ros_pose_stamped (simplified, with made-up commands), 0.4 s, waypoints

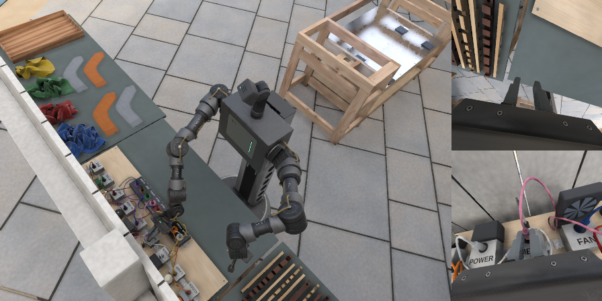R 746 56 83, 82 3 -58, 3 -100 0, 12. L 465 430 243, -33 -6 -94, 17 -99 0, 27. Base. Camera 923 640 1745, -41 -38 -83, -77 63 9
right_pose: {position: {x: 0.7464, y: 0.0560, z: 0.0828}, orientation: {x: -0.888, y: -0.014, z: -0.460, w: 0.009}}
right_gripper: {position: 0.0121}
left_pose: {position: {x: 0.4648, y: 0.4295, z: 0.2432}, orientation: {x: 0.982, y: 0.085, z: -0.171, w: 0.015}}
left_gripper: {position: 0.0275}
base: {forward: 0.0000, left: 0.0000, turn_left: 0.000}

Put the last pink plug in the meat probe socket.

right_pose: {position: {x: 0.7463, y: 0.0561, z: 0.0773}, orientation: {x: -0.888, y: -0.015, z: -0.459, w: 0.007}}
right_gripper: {position: 0.0002}
left_pose: {position: {x: 0.4651, y: 0.4293, z: 0.2432}, orientation: {x: 0.981, y: 0.085, z: -0.171, w: 0.015}}
